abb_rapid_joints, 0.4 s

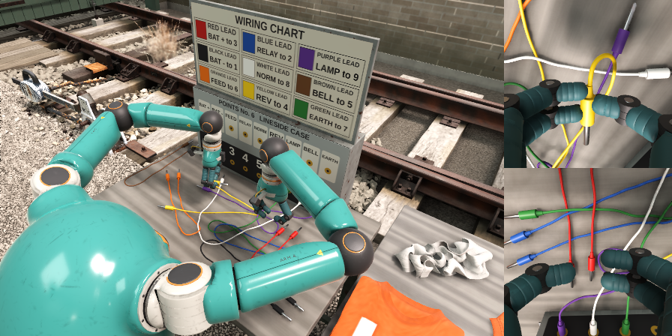R joints 101 64 -56 113 98 -102 -18, 451 -161 973, 0 -1 -100, 0 100 -1, 21, tips 0 -20 129, 12 19 131, -12 19 131. L joints 107 55 -71 98 -82 92 89, 498 113 926, -5 -1 -100, 92 38 -5, 4, tips 0 12 130, 12 -8 130, -12 -11 131. Torso joints 414. Base. Camera -142 -547 1705, 62 48 -62, 62 -79 1
T_ROB_R: MoveAbsJ [101.1,64.4,-56.3,112.9,98.4,-101.9,-17.6], vmax, fine, tool0;
T_ROB_R: g_MoveTo 21.3;
T_ROB_R: Set_thumb [0.0,-19.5,129.2];
T_ROB_R: Set_index [11.5,18.9,130.6];
T_ROB_R: Set_middle [-11.5,18.8,130.8];
T_ROB_L: MoveAbsJ [107.4,55.3,-71.4,98.1,-81.8,92.3,89.2], vmax, fine, tool0;
T_ROB_L: g_MoveTo 4.4;
T_ROB_L: Set_thumb [0.0,11.7,129.5];
T_ROB_L: Set_index [11.5,-8.4,130.4];
T_ROB_L: Set_middle [-11.5,-11.2,130.6];
Set_torso [414.1];
Set_base [0.0,0.0,0.0];

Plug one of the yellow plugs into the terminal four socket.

T_ROB_R: g_MoveTo 21.1;
T_ROB_R: Set_thumb [0.0,-20.0,129.4];
T_ROB_R: Set_index [11.5,18.7,130.8];
T_ROB_R: Set_middle [-11.5,18.9,130.2];
T_ROB_L: MoveAbsJ [108.2,50.8,-73.8,88.5,-84.3,90.1,116.9], vmax, fine, tool0;
T_ROB_L: g_MoveTo 0.0;
T_ROB_L: Set_thumb [0.0,-12.4,109.2];
T_ROB_L: Set_index [11.5,11.9,116.2];
T_ROB_L: Set_middle [-11.5,9.8,116.8];
Set_base [0.2,0.0,0.0];
